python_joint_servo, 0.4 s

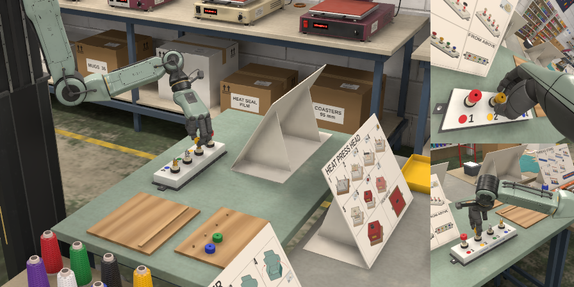R joints -50 3 102 -35 -93 68, 456 270 96, -1 -1 -100, 91 -41 0, 31, tips 18 31 149, 31 82 150, 8 82 150, -13 50 73. Torso joints 836. Base. Camera 1587 -1248 988, -52 74 -43, 82 57 -2
arm.servo_j([-0.867, 0.048, 1.779, -0.615, -1.618, 1.191])
arm.gripper.move(0.031)
arm.move_thumb(0.018, 0.031, 0.149)
arm.move_index(0.031, 0.082, 0.150)
arm.move_middle(0.008, 0.082, 0.150)
arm.move_ring(-0.013, 0.050, 0.073)
torso.move(0.836)
base.move(0.000, 0.000, 0.000)

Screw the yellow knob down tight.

arm.servo_j([-0.734, -0.075, 1.914, -0.357, -1.302, 0.601])
arm.move_index(0.031, 0.081, 0.150)
arm.move_middle(0.009, 0.082, 0.150)
arm.move_ring(-0.013, 0.049, 0.079)
